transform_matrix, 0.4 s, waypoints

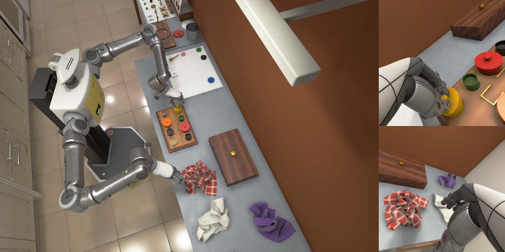R 577 -458 1116, 0 0 -100, 97 -26 0, 104, tips 9 -10 133, 25 112 135, 7 113 135, -11 113 131. L 589 59 929, 3 -15 -99, -100 0 -3, 6, tips 17 -40 133, 25 -63 135, 6 -63 135, -11 -47 60. Base. Camera 723 -833 2366, -3 46 -89, 100 1 -3
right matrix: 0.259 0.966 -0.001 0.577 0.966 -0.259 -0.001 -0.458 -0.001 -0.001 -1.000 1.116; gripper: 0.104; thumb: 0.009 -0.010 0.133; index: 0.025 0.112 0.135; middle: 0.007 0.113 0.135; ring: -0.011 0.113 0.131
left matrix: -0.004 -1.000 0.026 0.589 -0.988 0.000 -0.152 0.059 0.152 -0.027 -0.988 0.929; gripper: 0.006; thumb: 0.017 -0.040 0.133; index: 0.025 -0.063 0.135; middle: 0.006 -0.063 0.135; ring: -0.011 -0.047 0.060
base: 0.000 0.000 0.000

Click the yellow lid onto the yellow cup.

right matrix: 0.259 0.966 -0.001 0.577 0.966 -0.259 -0.001 -0.458 -0.002 -0.001 -1.000 1.116
left matrix: -0.004 -1.000 0.030 0.589 -0.997 0.002 -0.078 0.055 0.078 -0.030 -0.997 0.925; gripper: 0.000; thumb: 0.017 -0.047 0.131; index: 0.024 -0.058 0.133; middle: 0.006 -0.059 0.133; ring: -0.011 -0.046 0.060
